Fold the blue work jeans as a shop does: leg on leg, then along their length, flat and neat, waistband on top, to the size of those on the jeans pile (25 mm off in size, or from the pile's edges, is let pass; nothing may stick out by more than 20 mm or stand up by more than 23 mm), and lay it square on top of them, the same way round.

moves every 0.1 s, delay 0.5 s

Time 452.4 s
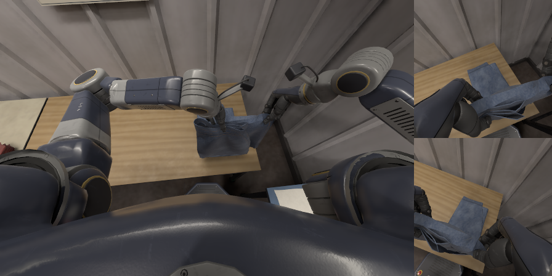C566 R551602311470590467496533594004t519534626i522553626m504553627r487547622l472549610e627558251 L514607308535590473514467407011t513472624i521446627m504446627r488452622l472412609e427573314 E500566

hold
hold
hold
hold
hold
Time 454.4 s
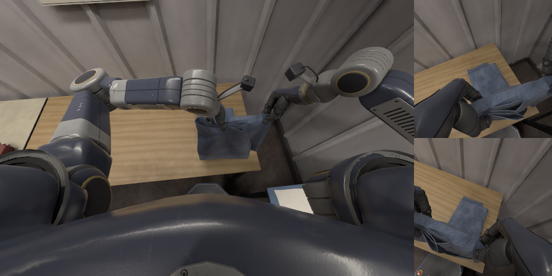C566 R551601311470590467496533594004t519534626i522553626m504553627r487547622l472549610e627558251 L514607308535590473514467407011t513472624i521446627m504446627r488452622l472412609e427573314 E500566

hold
hold
hold
hold
hold
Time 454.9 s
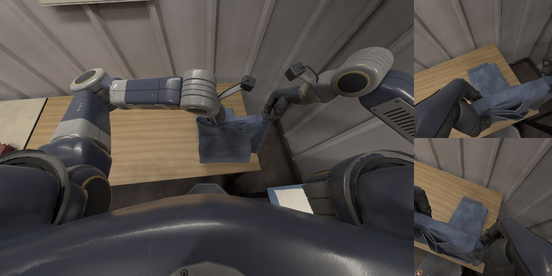C566 R551601311470590467496533594004t519534626i522553626m504553627r487547622l472549610e627558251 L514607308535590473514467407011t513472624i521446627m504446627r488452622l472412609e427573314 E500566

hold
hold
hold
hold
hold
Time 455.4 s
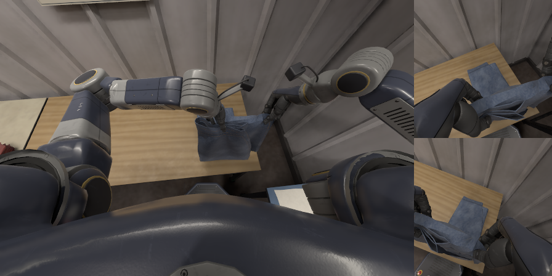C566 R551601311470590467496533594004t519534626i522553626m504553627r487547622l472549610e627558251 L514607308535590473514467407011t513472624i521446627m504446627r488452622l472412609e427573314 E500566

hold
hold
hold
hold
hold
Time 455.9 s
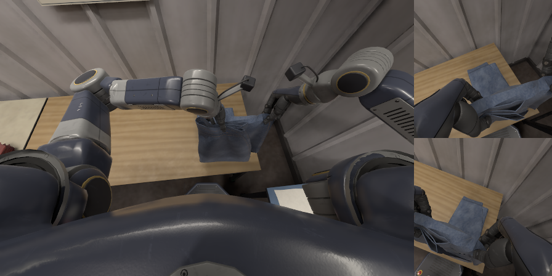C566 R551601311470590467496533594004t519534626i522553626m504553627r487547622l472549610e627558251 L514607308535590473514467407011t513472624i521446627m504446627r488452622l472412609e427573314 E500566

hold
hold
hold
hold
R499501497 L499501498
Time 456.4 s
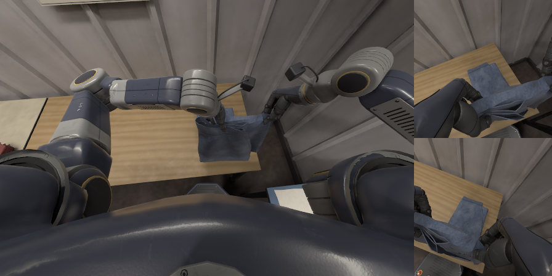C566 R551601311470590467496533594004t519534626i522553626m504553627r487547622l472549610e627558251 L514607308535590473514467407011t513472624i521446627m504446627r488452622l472412609e427573314 E500566

R499504497 L499503497
R499506496 L499506495
R499509496500499500500 L499508495
R499511496 L499510496
R499512497 L499512497501499499500
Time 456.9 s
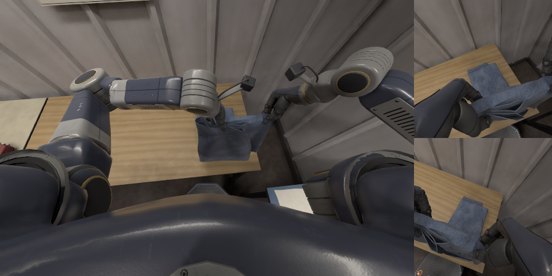C566 R551602311470590467496533594004t519534626i522553626m504553627r487547622l472549610e627558251 L514607308535590473514467407011t513472624i521446627m504446627r488452622l472412609e427574314 E500566

R499513498 L499513498
R499512500500499500500 L498512500500499500500
R498509505 L498509505
R498507510 L497506509500499500500e494499498
R498505512 L497504511
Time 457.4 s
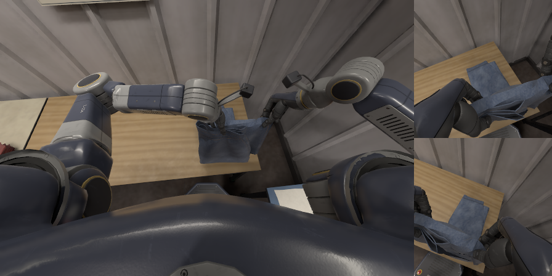C566 R551607310470590467495533594004t519534626i522553626m504553627r487547622l472549610e627562249 L514612306535590474514467407011t513472624i521446627m504446627r488453622l472412609e426577313 E500566

R497504512 L497503512
R497504511e498498514 L497503512
R498503511 L497503511
R498503512500499499500 L497502511
R497503512 L498502511
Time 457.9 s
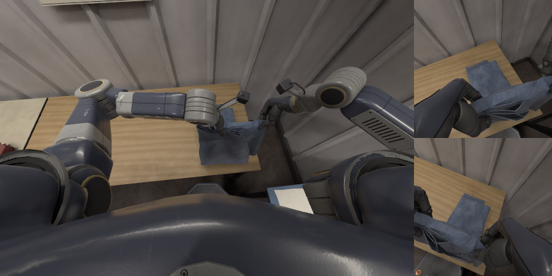C566 R551613313470589466494533594004t519534626i522553626m504553627r487547622l472549610e626565253 L514619309536590475515467407011t513472624i521446627m504446627r488452622l472412609e424579312 E500566

R497503512500500500500 L498502512499500500500
R498503513 L497502512e496498499
R498503512500500500500 L497502511e495497499
R497503512 L497503511499499499500e496500498
R497504512499500499500 L497503511e497501498
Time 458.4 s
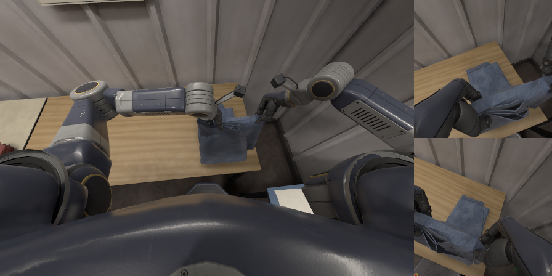C566 R551616321471589466493534594004t519534626i522553626m504553627r487547622l472549610e625565260 L513621316536590475515467407011t513472624i521446627m504446627r488453622l472412609e422580310 E500566

R498505511 L497504511e498501499
R498506510 L497505511
R498508509500501500500 L498506510499500500500
R498508509499501500500 L498507509
R498508509 L498507509499501500500
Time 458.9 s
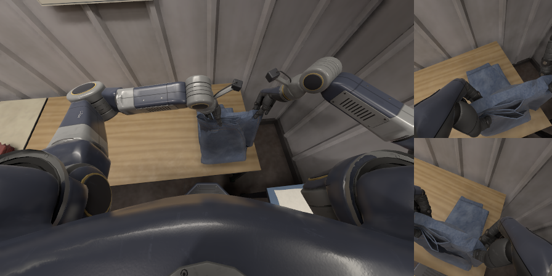C566 R550618328471589465493534594004t519534626i522553626m504553627r487547622l472549610e623566267 L513624323536589473516465407011t513472624i521446627m504446627r488452622l472412609e420580309 E500566

R498509508 L497507509
R498509508500500500500 L497508509
R498509508499500500500 L497508508
R498509508 L498508508499500499500
R498510508 L498508508
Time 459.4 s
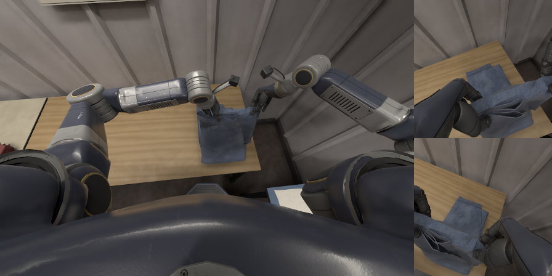C566 R549623335471589464494536593004t519534626i522553626m504553627r487547622l472549610e620568272 L512628330536589472515464408011t513472624i521446627m504446627r488452622l472412609e420581309 E500566

R498510508499501499500e495501510 L498508509499500500500e501499501
R498510508 L497508509
R498509508 L498508508
R498510507500500500500 L498509507499500500500
R499510507499500500500 L498509507
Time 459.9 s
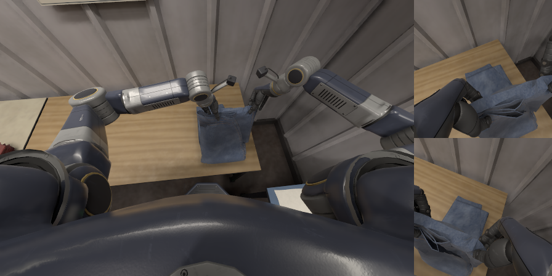C566 R549629341471588462494538593004t519534626i522553626m504553627r487547622l472549610e618572276 L512634336537588470514463408011t513472624i521446627m504446627r488453622l472412609e420584308 E500566

R498510507 L498508508499500499500
R498510507499501500500 L498508508499501499500
R498510507 L497509507
R498510507499500500500 L498509507499500500500
R498511507 L498509508t503481495
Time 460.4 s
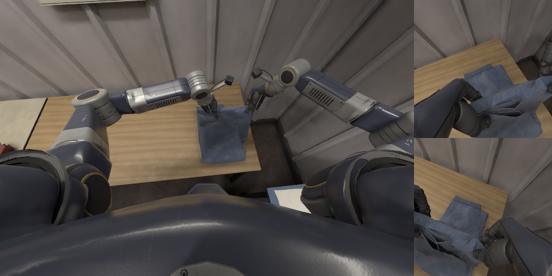C566 R548636346471587461495539592004t519534626i522553626m504553627r487547622l472549610e615574280 L511639341536588468514461409011t513472624i521446627m504446627r488452622l472412609e421585308 E500566

R498510508499500499500 L498509508499500500500
R499510508e492501511 L498509508e504500501
R498510507499500500500 L497508508499500499500i499514495m500509496e504499502
R498510507499500500500 L497508507
R498510507 L498509507499499500500
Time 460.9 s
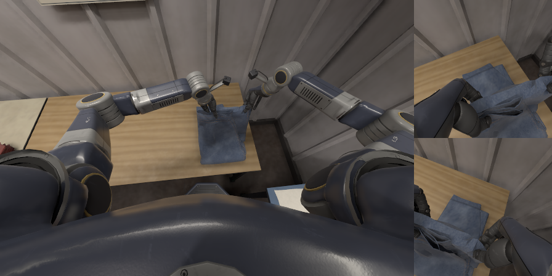C566 R548642350470586459495541591004t519534626i522553626m504553627r487547622l472549610e612577284 L511645346536587466513459410011t513472624i521446627m504446627r488453622l472412609e423587307 E500566

R499509507499500499500 L498508507t503480494i500515494
R498508506 L498507506499500500500
R498506504 L498505504
R499504502 L499503503499500500500i499514495
hold
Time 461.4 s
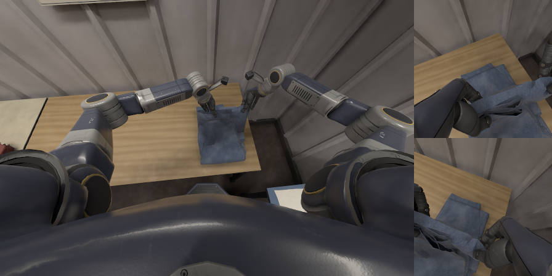C566 R547648355471586457496543590004t519533626i522553626m504553627r487547622l472549610e607579288 L510651350537586464513457411011t513472625i520446627m503447627r487453622l472412609e425588307 E500566

R499499499
hold
Lt503479494
hold
hold
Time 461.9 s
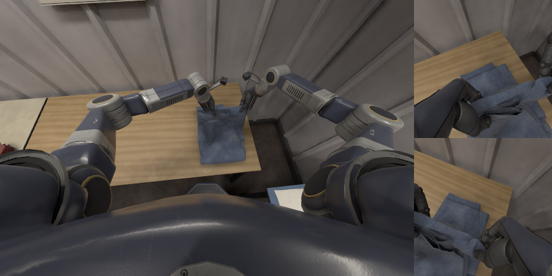C566 R547652358471585456496544590004t519533626i522553626m504553627r487547622l472549610e605581290 L510655353536585462513455412011t514473625i522447627m503447627r488453622l472412609e427589307 E500566

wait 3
R499499497 L499498497
R499499496 L499498496 B502500500
R500499495 L499499495 B504500500
R500499494 L499499495 B505500500
R500500493499500500500 L499499494 B506501500
R500499492 L499498492 B508501500
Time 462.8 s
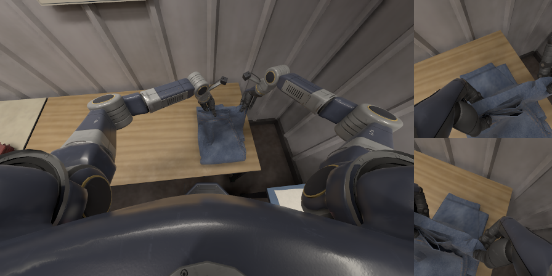C566 R547652358471585457496544590004t519533626i522553626m504553627r487547622l472549610e605581290 L510655353536585462513455411011t514473625i523447626m503447627r488453622l472412609e427589308 E500566

R499499490 L499498490 B509501500
R499499489 L499499489 B509500500
R500499488e505498495 L499499488 B510500500
R500499487e505497495 L500498486 B512501500
R501499486 L501498486 B513501500
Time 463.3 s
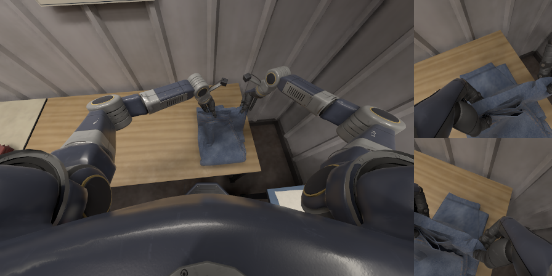C566 R547652355471585456496545589004t519533626i522553626m504553627r487547622l472549610e606581289 L510655351536585463513455411011t514473625i523447626m503447627r488453622l472413609e425590307 E500566

R500499486 L500499487e497500499 B514501500
R500500485 L499499485e496500499 B514501500
R500499484 L500499484e496502497 B515501500
R500498483 L500498483e497502497 B515501500
R500499483 L500498483e497502497 B516501500
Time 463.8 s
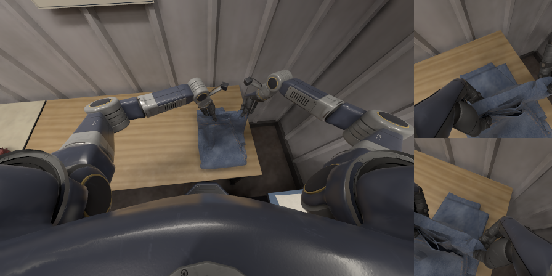C566 R548652349471585456496545589004t519533626i522553626m504553627r487547622l472549610e609581285 L510655344536585463513456411011t514473625i523447626m503447627r488453621l472412609e423591306 E500566

R500500483 L500499483e497503497 B516501500
R500499483 L500499484e497503497 B516501500
R500499483 L500499483e497503497 B516501500
R500499483 L500499482e497503497 B516501500
R500499483 L500498483e498503497 B516501500
